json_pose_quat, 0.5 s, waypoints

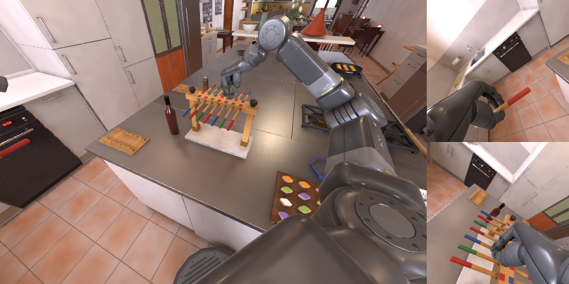R 480 -330 347, 0 0 -100, 87 50 0, 0, tips 14 41 124, 23 48 125, 7 52 125, -10 41 62, -22 40 56. L 481 331 344, 1 12 -99, -69 -72 -9, 7, tips 15 -36 124, 25 -58 125, 6 -58 125, -10 -43 55, -22 -42 51. Base. Head -28 45. Camera 65 -37 604, 62 -33 -71, -47 -88 0
{"right": {"position": [0.480, -0.330, 0.347], "rotation": [0.002, 0.499, 0.866, -0.001], "gripper": 0.000, "thumb": [0.014, 0.041, 0.124], "index": [0.023, 0.048, 0.125], "middle": [0.007, 0.052, 0.125], "ring": [-0.010, 0.041, 0.062], "little": [-0.022, 0.040, 0.056]}, "left": {"position": [0.481, 0.331, 0.344], "rotation": [0.058, -0.927, 0.369, 0.017], "gripper": 0.007, "thumb": [0.015, -0.036, 0.124], "index": [0.025, -0.058, 0.125], "middle": [0.006, -0.058, 0.125], "ring": [-0.010, -0.043, 0.055], "little": [-0.022, -0.042, 0.051]}, "base": [0.000, 0.000, 0.000], "head": [-0.492, 0.786]}

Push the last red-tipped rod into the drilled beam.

{"right": {"position": [0.479, -0.331, 0.347], "rotation": [0.002, 0.500, 0.866, 0.000], "thumb": [0.015, 0.045, 0.123], "index": [0.024, 0.050, 0.125], "middle": [0.006, 0.050, 0.124], "ring": [-0.010, 0.041, 0.063], "little": [-0.021, 0.040, 0.056]}, "left": {"position": [0.480, 0.331, 0.344], "rotation": [0.059, -0.927, 0.369, 0.017], "gripper": 0.000, "thumb": [0.017, -0.048, 0.120], "index": [0.024, -0.053, 0.123], "middle": [0.006, -0.052, 0.122], "ring": [-0.010, -0.042, 0.056], "little": [-0.021, -0.042, 0.051]}, "base": [-0.004, -0.008, -0.208], "head": [-0.490, 0.786]}
